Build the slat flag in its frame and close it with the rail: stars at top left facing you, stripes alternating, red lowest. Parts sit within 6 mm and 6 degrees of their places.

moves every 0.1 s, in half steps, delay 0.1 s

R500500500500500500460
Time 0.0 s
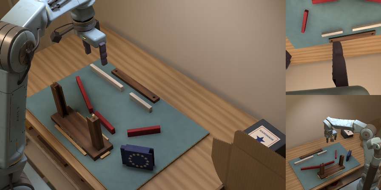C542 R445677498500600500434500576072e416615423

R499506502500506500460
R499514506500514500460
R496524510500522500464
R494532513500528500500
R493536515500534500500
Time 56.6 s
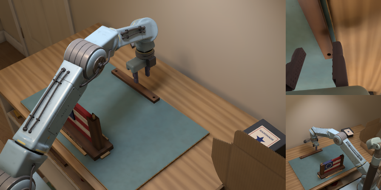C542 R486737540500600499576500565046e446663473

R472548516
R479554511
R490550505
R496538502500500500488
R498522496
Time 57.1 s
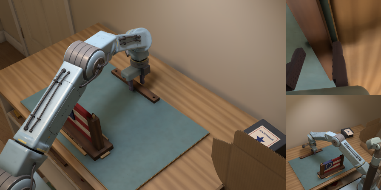C542 R481750543500600499576500565045e444667476

R495508497
hold
hold
R501500498500500500466
hold
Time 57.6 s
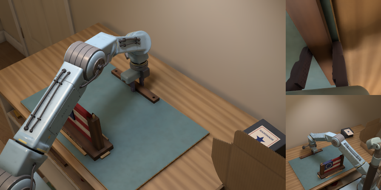C542 R480751542500600499576500565030e444668477

hold
hold
hold
hold
R498474499
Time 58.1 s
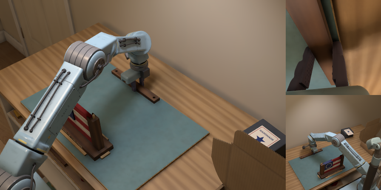C542 R480751542500600499576500565029e444668477

R493448493e495466481
R479434473
R465432453
R455430440
R449432434500500500500
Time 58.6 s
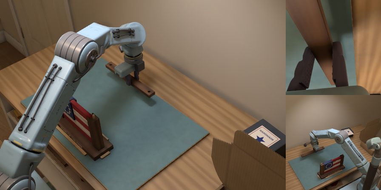C542 R475737535501600500576500565029e441656470

R448434431
R447436430
R445438429
R444442426
R443450425
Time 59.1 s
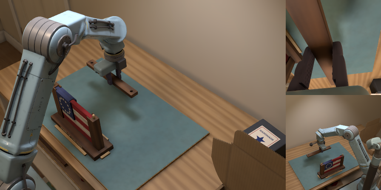C542 R459718514501600500576499565029e427629449

R440454421
R440460421
R440464421
R439468420
R440472421
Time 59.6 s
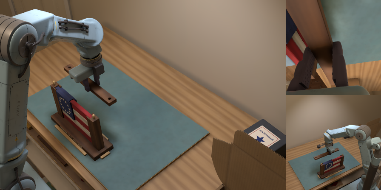C542 R444708495501600500576499565029e415618432

R451478435
R464484452
R480490476
hold
R500500500
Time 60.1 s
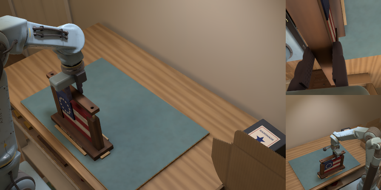C542 R434703481501600500576500565029e404612417

hold
R500502500
R499512502
R500522500
R500522500
R500516500
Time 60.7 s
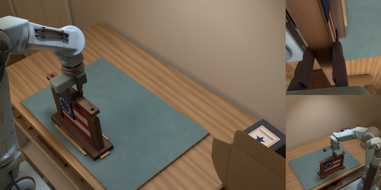C542 R434706482500600500576500565029e404612418

R500514500
R500516500
R500518500
R500518500
hold
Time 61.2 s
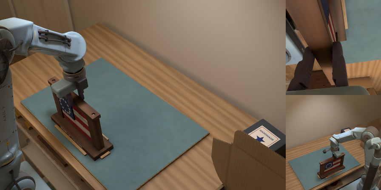C542 R434711482500600500576500565029e406613420

R500502500
hold
hold
R500502500500500500510
R500502500500500500509
hold
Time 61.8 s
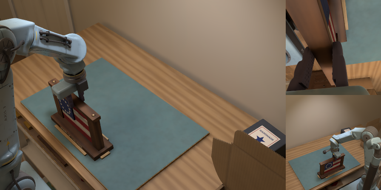C542 R434712482500600500576500565038e406613421

hold
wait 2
R503486502
R505468503500500500522
R500454500
R493448493
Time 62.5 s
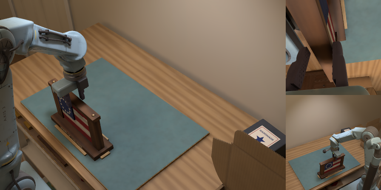C542 R434709482500600500576500565041e406613420

R483438485
R476430478
R473428479
R476434481
R482444484
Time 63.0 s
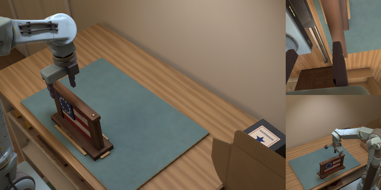C542 R430691478500600500576500565060e398611409

R485458486
R493480493
hold
R500500500
hold
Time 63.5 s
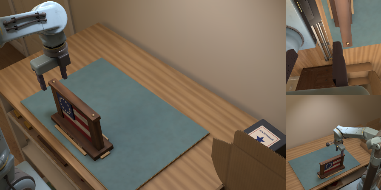C542 R426682475500600500576500565060e394610403

hold
hold
hold
hold
hold
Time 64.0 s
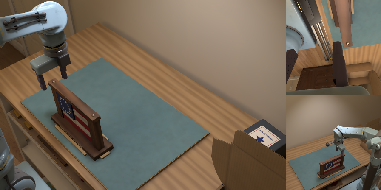C542 R426682475500600500576500565060e394610403

hold
hold
hold
hold
hold
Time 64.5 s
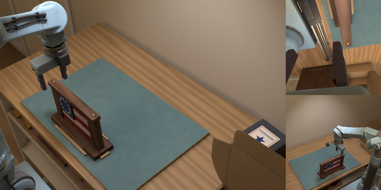C542 R426682475500600500576500565060e394610403

done
